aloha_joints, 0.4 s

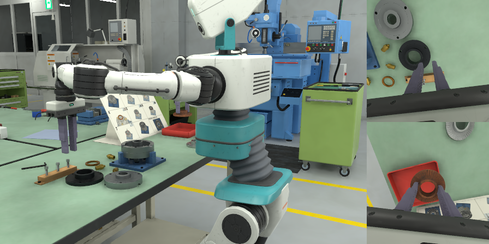R joints 116 58 -122 72 -74 86 -150, 512 -463 937, -1 1 -100, 34 94 0, 53. L joints 101 60 -98 94 -84 91 -146, 481 351 928, 0 0 -100, -1 100 0, 25. Torso joints 323. Base. Camera -457 1191 1256, 49 -85 -20, -86 -50 0
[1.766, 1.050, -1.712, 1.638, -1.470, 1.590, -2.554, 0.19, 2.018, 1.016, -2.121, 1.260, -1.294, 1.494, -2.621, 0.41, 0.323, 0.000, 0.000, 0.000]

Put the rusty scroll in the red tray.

[1.766, 1.053, -1.712, 1.639, -1.471, 1.590, -2.555, 0.19, 1.873, 1.013, -2.116, 1.136, -1.305, 1.382, -2.735, 0.34, 0.324, 0.000, 0.000, 0.000]
